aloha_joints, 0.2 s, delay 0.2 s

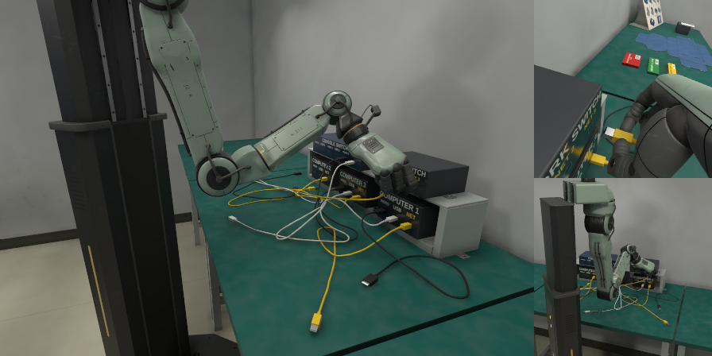R joints -41 7 114 -36 -93 85, 547 251 948, 31 29 -90, 69 -73 1, 2, tips 24 41 128, 25 69 130, 8 54 75, -14 52 67. Torso joints 689. Base. Camera 571 -521 1211, -43 85 -30, 90 44 -2
[-0.721, 0.114, 1.997, -0.636, -1.630, 1.483, 0.02, 0.024, 0.041, 0.128, 0.025, 0.069, 0.130, 0.008, 0.054, 0.075, -0.014, 0.052, 0.067, 0.689, 0.000, 0.000, 0.000]

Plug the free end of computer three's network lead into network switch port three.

[-0.728, 0.130, 1.961, -0.644, -1.580, 1.477, 0.00, 0.024, 0.047, 0.125, 0.026, 0.062, 0.126, 0.008, 0.054, 0.076, -0.014, 0.052, 0.067, 0.689, 0.000, 0.000, 0.000]
